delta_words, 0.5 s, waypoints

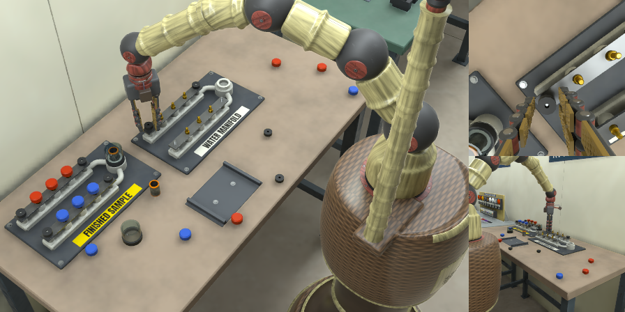R -255 1335 1286, 1 100 0, 95 0 32, 34. Base. Camera 2297, 0 76 66, 100 0 0

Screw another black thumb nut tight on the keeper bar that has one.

R left 1 ccw 36 close 34 B500500500
